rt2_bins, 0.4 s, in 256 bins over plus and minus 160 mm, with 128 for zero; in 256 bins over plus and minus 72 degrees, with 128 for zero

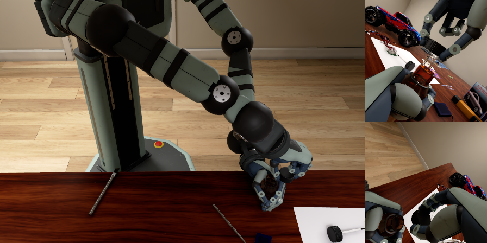R 672 -87 116, 3 2 -100, 55 84 4, 25, tips 13 19 104, 20 56 106, 6 57 105, -8 36 46. L 664 -127 42, 43 -90 -10, -90 -43 0, 0, tips 14 -37 97, 17 -41 103, 4 -34 98, -9 -36 99. Camera 844 -570 659, -54 54 -65, 71 70 -1

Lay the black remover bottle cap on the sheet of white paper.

0 144 133 123 130 127 100 223 128 128 128 128 128 128 128 128 128 128 128 128 128 128 128 128 128 128 255 128 128 128 128 128 128 128 128 128 128 128 128
